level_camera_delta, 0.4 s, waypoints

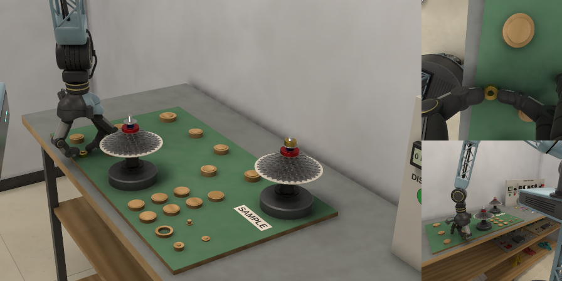R -339 718 1466, 0 100 0, 78 0 62, 18, tips 0 -23 158, 30 112 167, 0 18 160, -30 114 165. Camera 740, 0 42 91, 100 -1 0

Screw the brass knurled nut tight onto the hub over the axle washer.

R500495500500500500485t500505498i500489507m500493497r500489507
